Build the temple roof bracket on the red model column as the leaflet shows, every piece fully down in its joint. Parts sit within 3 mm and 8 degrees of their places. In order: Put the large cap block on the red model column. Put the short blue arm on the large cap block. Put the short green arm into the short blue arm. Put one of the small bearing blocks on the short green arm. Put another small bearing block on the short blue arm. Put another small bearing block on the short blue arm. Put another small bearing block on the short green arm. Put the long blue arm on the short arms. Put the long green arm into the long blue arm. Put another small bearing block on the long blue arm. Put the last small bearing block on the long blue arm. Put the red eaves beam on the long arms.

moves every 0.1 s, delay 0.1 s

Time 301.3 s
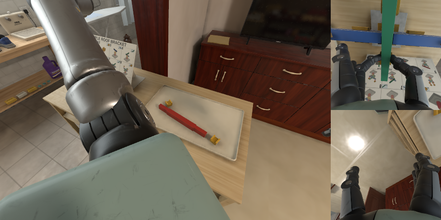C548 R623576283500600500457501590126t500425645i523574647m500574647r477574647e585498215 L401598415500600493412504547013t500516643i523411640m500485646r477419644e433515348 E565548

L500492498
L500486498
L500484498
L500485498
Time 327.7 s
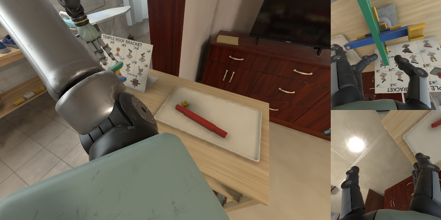C548 R623576283500600499457501590126t500425645i523574647m500574647r477574647e585498215 L424579411515599503440506580040t500530645i523402633m500472647r477399630e426501331 E565548

L553495489498527501500
L553495489498526501500i500495496e519489508
L553495490498526501500e520491509
L552496490498526501500
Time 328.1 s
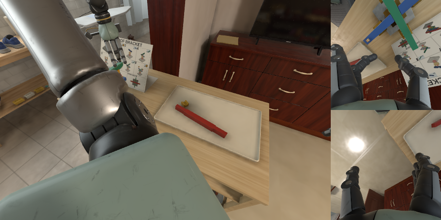C548 R623576283500600500457501590126t500425645i523574647m500574647r477574647e585498215 L447578406512599495477508597041t500530645i523401632m500472647r477399630e433495332 E565548

L550498490498525501500
L546501491498522501500i500498498
L541510491499520501500
L537519492499518501500
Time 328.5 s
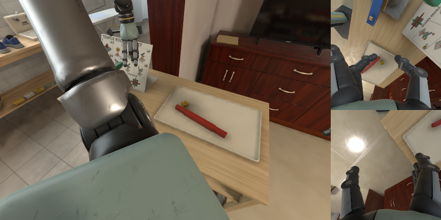C548 R622576283500600499457501590126t500425645i523574647m500574647r477574647e585498215 L466578403507599489507510599041t500530645i523399630m500472647r477399630e441492335 E565548

L537527492499518501500i500498498
L539533492500519501500
L541535492500520501500i500497497
L542534491500520501500
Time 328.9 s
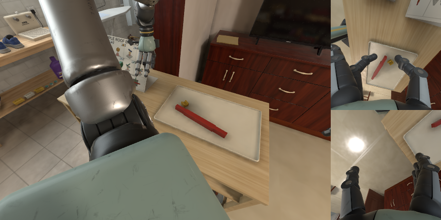C548 R622576283500600499457501590126t500425645i523574647m500574647r477574647e585498215 L483591400501599487535512593041t500530645i523399631m500472647r477399630e447494341 E565548

L541535491500520502500
L541534491500520502500
L541535490500520501500
L540534491501520501500
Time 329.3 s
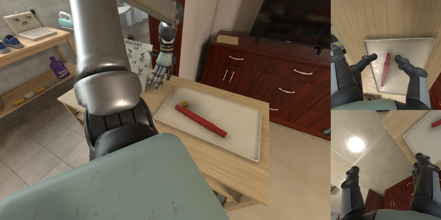C548 R622576283500600500457501590126t500425645i523574647m500574647r477574647e584498215 L503609396493599487564514575041t500530645i523399631m500472647r477399630e462501353 E565548

L540534491501520501500
L538531492501519501500
L535528492501517501500
L529524493501514501500
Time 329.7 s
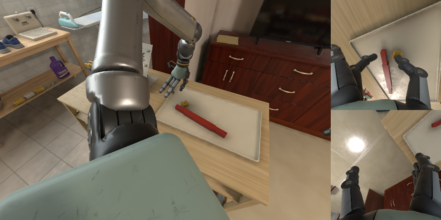C548 R622576283500600499457501590126t500425645i523574647m500574647r477574647e584498215 L517622393488599490581516556041t500530645i523400631m500472647r477399630e475505357 E565548

L522519494501511500500
L516514495501508499500
L511509497501506499500
L506505498
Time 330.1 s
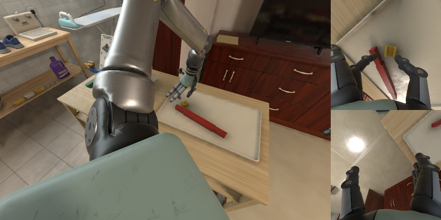C548 R622576283500600500457501590126t500425645i523574647m500574647r477574647e584498215 L527631391486599493589516543041t500530645i523400631m500472647r477399630e488510359 E565548

L502501498500501500500
L500499498
hold
hold
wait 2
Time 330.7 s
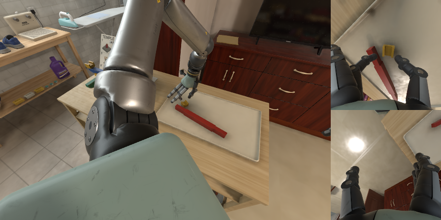C548 R622576283500600500457501590126t500425645i523574647m500574647r477574647e584498215 L528631391486599493589516542041t500530645i523400631m500472647r477399630e489510359 E565548

hold
L500501498
L500505498
L500510498500499500500
L501513497
L500515498
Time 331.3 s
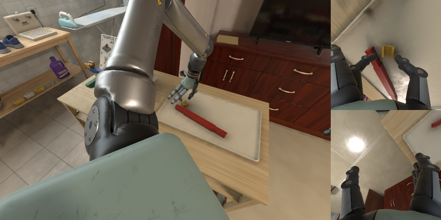C548 R622576283500600500457501590126t500425645i523574647m500574647r477574647e584498215 L528635390486599493589516543041t500530645i523400631m500472647r477399630e491513361 E565548

L500514499
L500511498
L499508498t500498500i500498498m500502500
L499505499t500495500m500505500
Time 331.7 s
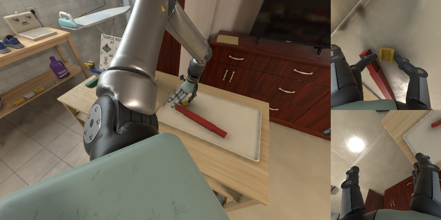C548 R622576283500600499457501590126t500425645i523574647m500574647r477574647e584498215 L528641390486599493589516543041t500530645i523400631m500472647r477399630e492516362 E565548

L499503499t500495500
Lt500495500m500505500
Lt500499500m500501500
Lt500489497i500499499m500516495r500501500
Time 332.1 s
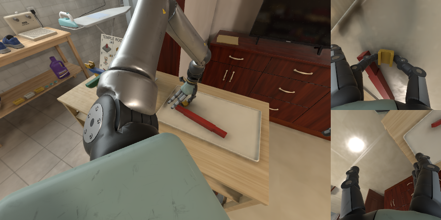C548 R622576283500600500457501590126t500425645i523574647m500574647r477574647e584498215 L528643390486599493589516543032t500526645i523400632m500476647r477399630e492517362 E565548

Lt500480492i500502501m500531486r500503503
Lt500475490i500505504m500536482r500506505
Lt500477491i500506505m500532485r500506505
Li500505503m500531486r500507505
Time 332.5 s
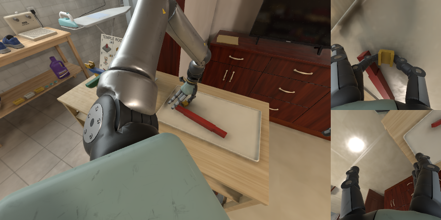C548 R622576283500600500457501590126t500425645i523574647m500574647r477574647e584498215 L528643390486599493589516543028t500524644i523406636m500479646r477403634e492517362 E565548

Lt500479492i500503502m500530487r500506504
Lr500504503
Li500505503m500529488r500505503
Lt500480493r500505503
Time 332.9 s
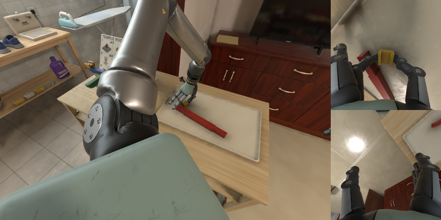C548 R622576283500600500457501590126t500425645i523574647m500574647r477574647e584498215 L528643390486599493589516543028t500524644i523410639m500479646r477410639e492517362 E565548

Lm500528488r500502501
Li500504502r500503501
hold
L500498499t500481493i500504502m500527489r500504502
L500495499i500504502r500505503
L500490499
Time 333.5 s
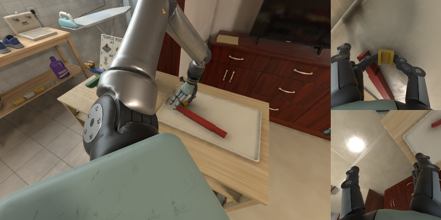C548 R622576283500600500457501590126t500425645i523574647m500574647r477574647e584498215 L528642390486599493589516543028t500524644i523417643m500478646r477417643e492517362 E565548

L499482498
L498475498500499500500
L494470499500498500500i500502501
L487468499500497500500
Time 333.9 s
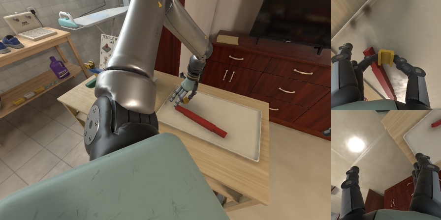C548 R622576283500600500457501590126t500425645i523574647m500574647r477574647e584498215 L527633390486599493588516544028t500524644i523420644m500478646r477420645e488511360 E565548

L477469499500495500500
L467471499500493500500
L459471500500491500500
L455469500500490499500
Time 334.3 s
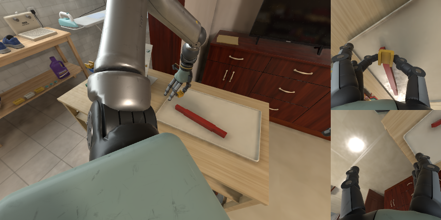C548 R622576283500600500457501590126t500425645i523574647m500574647r477574647e584498215 L517621390488599492585515551028t500524644i523421645m500478646r477420645e478505357 E565548

L455469499500490499500
L454469499500490500500
L455469499500490501500
L455468500501490500500
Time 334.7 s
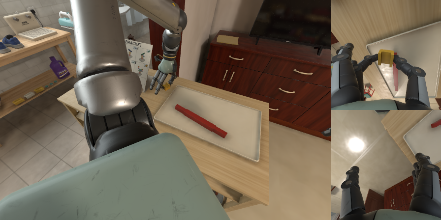C548 R622576283500600500457501590126t500425645i523574647m500574647r477574647e585498215 L495607391491599490575513565028t500524644i523421645m500478646r477420645e456497348 E565548

L454468499500490500500e472488478
L453468499500490500500e471494480
L454469499500490500500e471500482
L455470499500490500500e478498482
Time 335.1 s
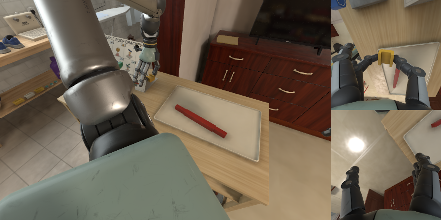C548 R622576283500600500457501590126t500425645i523574647m500574647r477574647e585498215 L475593391493599490564512576028t500524644i523421645m500478646r477420645e441494337 E565548

L455472500500490500500
L456476499500490500500
L459485499501491500500
L463494499501492500500
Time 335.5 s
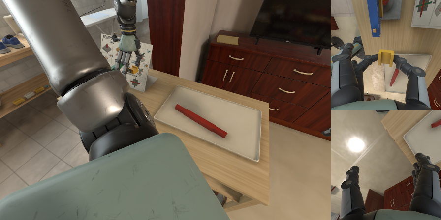C548 R622576283500600500457501590126t500425645i523574647m500574647r477574647e585498215 L458584392495599489554511584028t500524644i523421645m500478646r477420645e436491330 E565548

L470500499500494500500
L477504499500495501500
L486505499500497501500
L493504499
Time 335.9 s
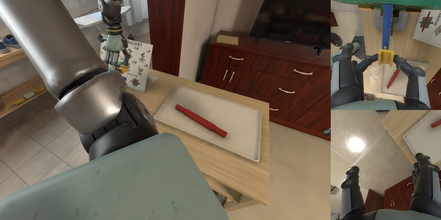C548 R623576283500600499457501590126t500425645i523574647m500574647r477574647e585498215 L446585392496599489546511588028t500524644i523421645m500478646r477420645e432492327 E565548

L497503499
L499503498
hold
hold
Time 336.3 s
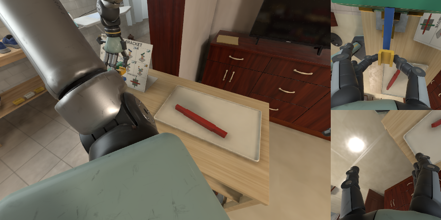C548 R623576283500600500457501590126t500425645i523574647m500574647r477574647e585498215 L446587392496599489546511588028t500524644i523421645m500478646r477420645e431493327 E565548

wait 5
L499500499
L499501498
L498502497
L498502497
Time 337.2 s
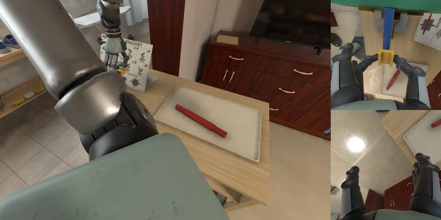C548 R623576283500600500457501590126t500425645i523574647m500574647r477574647e585498215 L445587392496599489546511588028t500524644i523421645m500478646r477420645e431493327 E565548

L498502497
L499503497
L499503498
L499503498
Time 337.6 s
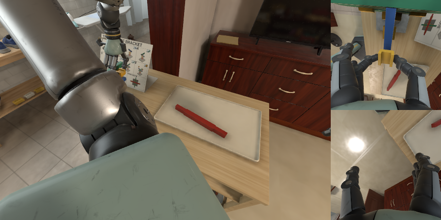C548 R623576283500600500457501590126t500425645i523574647m500574647r477574647e585498215 L445589391496599489546511588028t500524644i523421645m500478646r477420645e430493327 E565548

L499503499
L500503499
L499503499
L499503498
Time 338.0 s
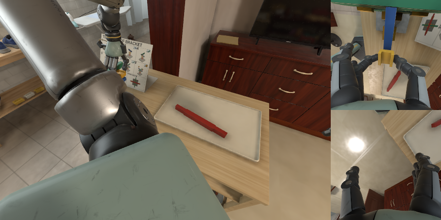C548 R623576283500600500457501590126t500425645i523574647m500574647r477574647e585498215 L445591391496599489546511588028t500524644i523421645m500478646r477420645e430494328 E565548

L499502498
hold
hold
hold
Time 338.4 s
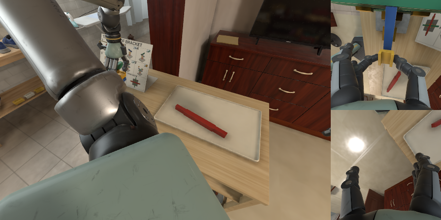C548 R623576283500600500457501590126t500425645i523574647m500574647r477574647e585498215 L445592391496599489546511588028t500524644i523421645m500478646r477420645e429495328 E565548

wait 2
Lt500490497m500514496
Lt500501500m500501500
Lm500499500
Lt500501500
hold
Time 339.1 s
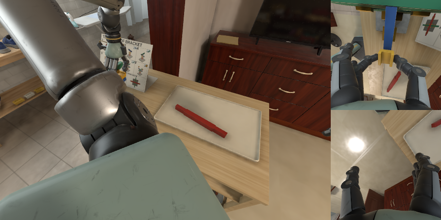C548 R623576283500600500457501590126t500425645i523574647m500574647r477574647e585498215 L445592391496599489546511588032t500526645i523421645m500476646r477420645e429495328 E565548

Lt500501500m500499500
L500499499t500505500i500498499m500495500r500499499
Lt500507500i500488493m500493500r500488493
Li500483490r500483489
Lt500503500i500483489m500497500r500483489
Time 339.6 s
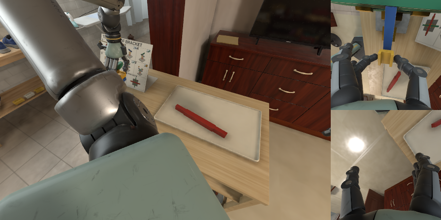C548 R623576283500600499457501590126t500425645i523574647m500574647r477574647e585498215 L445592391496599489546511588041t500530645i523416642m500471646r477415642e430495328 E565548

Li500488491r500488491
Lr500492494
Lr500495496
Li500497498r500497497
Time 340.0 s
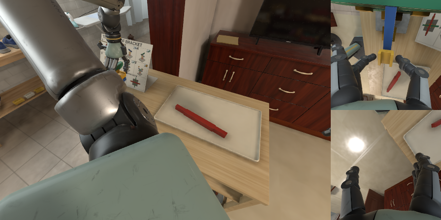C548 R623576283500600500457501590126t500425645i523574647m500574647r477574647e585498215 L445592391496599489546511588045t500532645i523404635m500470646r477400631e430495328 E565548

hold
Li500496497r500499499
L499497498i500495496r500496496
L499494498r500496496
